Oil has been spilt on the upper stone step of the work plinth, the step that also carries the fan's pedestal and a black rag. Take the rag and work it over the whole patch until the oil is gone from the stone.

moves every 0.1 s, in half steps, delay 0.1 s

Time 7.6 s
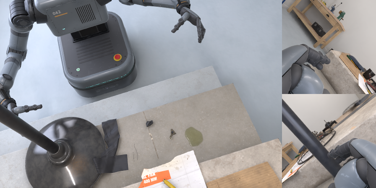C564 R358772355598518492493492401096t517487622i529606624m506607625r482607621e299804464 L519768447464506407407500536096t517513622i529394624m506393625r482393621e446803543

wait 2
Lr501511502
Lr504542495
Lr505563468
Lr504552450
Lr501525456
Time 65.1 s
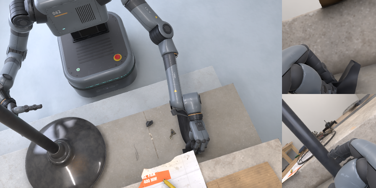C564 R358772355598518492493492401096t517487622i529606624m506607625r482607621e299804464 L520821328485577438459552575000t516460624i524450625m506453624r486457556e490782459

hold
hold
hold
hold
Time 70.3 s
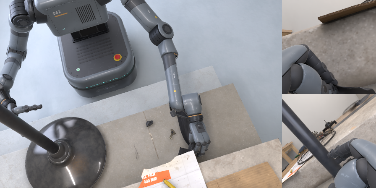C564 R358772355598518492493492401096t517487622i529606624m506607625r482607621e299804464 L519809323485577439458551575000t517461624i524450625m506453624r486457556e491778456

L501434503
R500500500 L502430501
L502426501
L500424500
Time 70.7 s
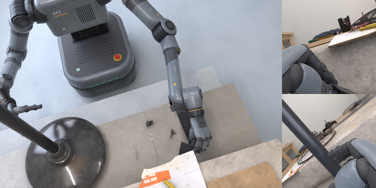C564 R358772355598518492493492401096t517487622i529606624m506607625r482607621e299804464 L520795323485577439458551575000t517461624i524450625m506453624r486457556e494775458

L500424500
L501424498
L501424498t502482493i499511495m500506496
L503424499t503478492i499513495m500508496e513464494
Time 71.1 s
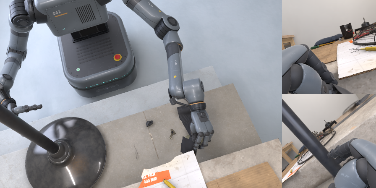C564 R358772355598518492493492401096t517487622i529606624m506607625r482607621e299804464 L520778323485577438458552575000t517461624i524450625m506453624r486457556e498770457

L503422497t503475490i499515494m500509495e512460492
L502424494500498500500t504472488i499516493m500510494e506462485
L503426493t504469486i499518492m500512493
L503424493500498500500t505468484i498519491m500513492
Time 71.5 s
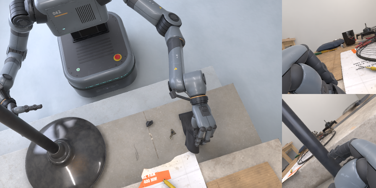C564 R358772355598518492493492401096t517487622i529606624m506607625r482607621e299804464 L521762322485577438458551575000t516461624i524450625m506453624r486457556e500762455

L503422493500496500500t504472487i499517492m500511493
L503424493t504474488i499515493m500510494
L503424493t504471487i499517492m500511493
L505424493498498499500t503475490i499515494m500509495
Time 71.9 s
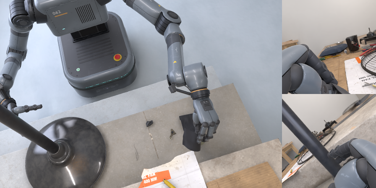C564 R358772355598518492493492401096t517487622i529606624m506607625r482607621e299804464 L521747321486577438456551574000t516461624i524449625m506453624r486457556e499753451

L503422493498496499500t502483494i499511496m500506497
L504424491t502484494m500505497
L503426493501498498500
L502440494
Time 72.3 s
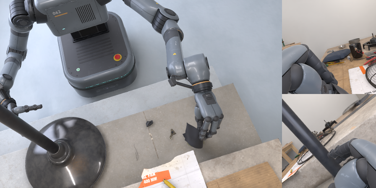C564 R358772355598518492493492401096t517487622i529606624m506607625r482607621e299804464 L522728319487577437455552573000t516461624i524450625m506453624r486457556e496743445

L501456496500498500500
L501478498
Li499510496
hold
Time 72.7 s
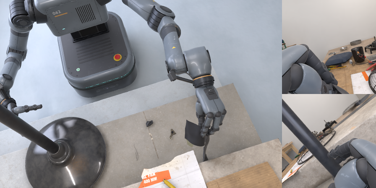C564 R357772355598518492493492401096t517487622i529606624m506607625r482607621e299804464 L522719318488577438455552573000t517461624i524450625m506453623r486457556e492736442

hold
L500500500
hold
hold
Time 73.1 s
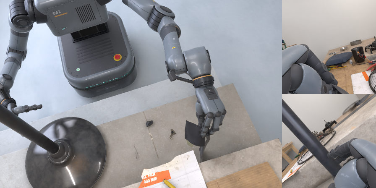C564 R358772355598518492493492401096t517487622i529606624m506607625r482607621e299804464 L522719318488577438455552573000t517462624i524450625m506453623r486457556e492736442

hold
hold
hold
hold
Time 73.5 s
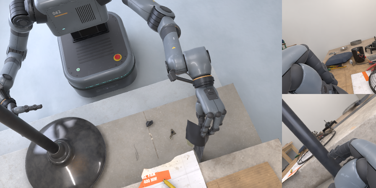C564 R358772355598518492493492401096t517487622i529606624m506607625r482607621e299804464 L522719318488577438455552573000t517461624i524450625m506453623r486457556e492736442

hold
hold
hold
hold
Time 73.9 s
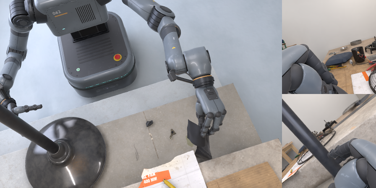C564 R358772355598518492493492401096t517487622i529606624m506607625r482607621e299804464 L522719318488577438455552573000t517461624i524450625m506453623r486457556e492736442

hold
hold
hold
hold
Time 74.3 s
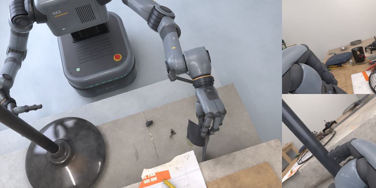C564 R358772355598518492493492401096t517487622i529606624m506607625r482607621e299804464 L522719318488577438455552573000t517462624i524450625m506453623r486457556e492736442

hold
hold
hold
hold
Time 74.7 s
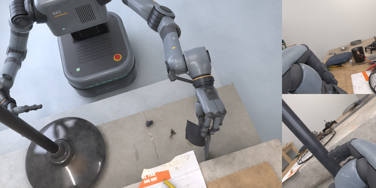C564 R358772355598518492493492401096t517487622i529606624m506607625r482607621e299804464 L522719318488577438455552573000t517461624i524450625m506453623r486457556e492736442

hold
hold
hold
hold
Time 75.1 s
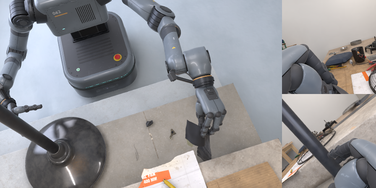C564 R358772355598518492493492401096t517487622i529606624m506607625r482607621e299804464 L522719318488577438455552573000t517461624i524450625m506453623r486457556e492736442

hold
hold
hold
hold
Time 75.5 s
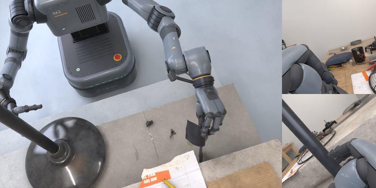C564 R358772355598518492493492401096t517487622i529606624m506607625r482607621e299804464 L522719318488577438455552573000t517461624i524449625m506453624r486457556e492736442

hold
hold
hold
L500520500
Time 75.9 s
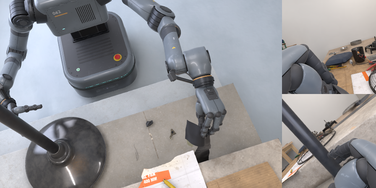C564 R358772355598518492493492401096t517487622i529606624m506607625r482607621e299804464 L522719318488577438455552573000t517461624i524449625m506453624r486457556e492736442

L498544499
L499570497
L498584499e519550518
L498590499e516552521
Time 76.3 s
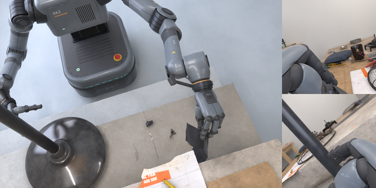C564 R358772355598518492493492401096t517487622i529606624m506607625r482607621e299804464 L522725318488577438455552573000t517461624i524449625m506453624r486457556e494742444

L498590499e510550519
L496590499
L496594500
L497598501
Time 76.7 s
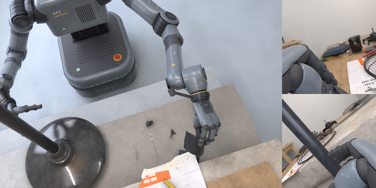C564 R358772355598518492493492401096t517487622i529606624m506607625r482607621e299804464 L522745317489577438455552573000t517461624i524449625m506453624r486457556e496753448

L497598501
L499598502
L499600502
L496600505
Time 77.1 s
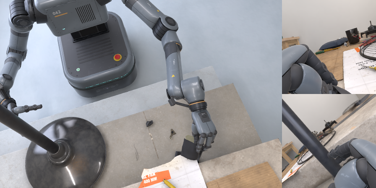C564 R358772355598518492493492401096t517487622i529606624m506607625r482607621e299804464 L521769318488577438455552573000t517461624i524449625m506453624r486457556e495764451

L494596510
L492590527
L487582540
L486570554
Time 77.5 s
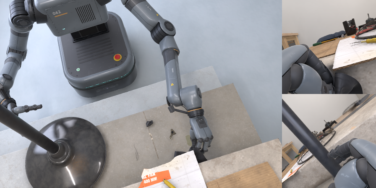C564 R358772355598518492493492401096t517487622i529606624m506607625r482607621e299804464 L520790321488577438455552573000t517461624i524449625m506453624r486457556e493774455

L481558561
L481544568502504501500t502482494i499511496m500506497e516538575
L479528571504508501500t502479492i499513495m500508496e528520579
L480514574504510501500t503476490i499515494m500509495e532508579
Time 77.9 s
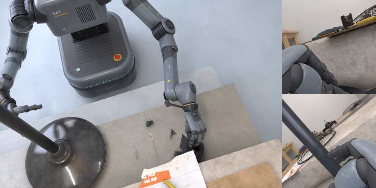C564 R358772355598518492493492401096t517487622i529606624m506607625r482607621e299804464 L516803334488578438455551573000t517461624i524449625m506453624r486457556e494786469

L480506574504510501500t503473488i499516493m500510494e532498579
L480502574506510500500t504470486i499518492m500512493
L480502574506510500500t504468484i498519491m500513492
L478508573506510502500
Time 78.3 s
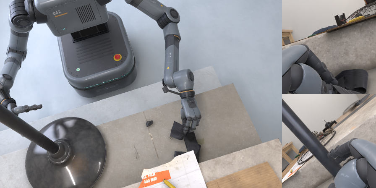C564 R358772355598518492493492401096t517487622i529606624m506607625r482607621e299804464 L512805350484579441460549577000t517461624i524449625m506453624r486457556e500787486

L482514570504508501500
L483526566502506501500
L484536565
L485538563502502501500
